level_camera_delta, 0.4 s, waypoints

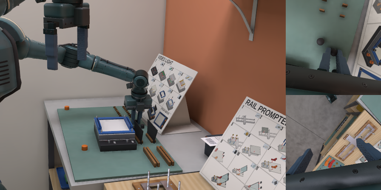R -156 175 869, 0 100 0, 37 0 93, 110. L -4 595 1658, -6 97 24, 96 -1 28, 15. Base. Camera 620, 1 28 96, 100 -4 0

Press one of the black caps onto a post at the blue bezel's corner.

R500500500 L480444463500503500485 B500500500
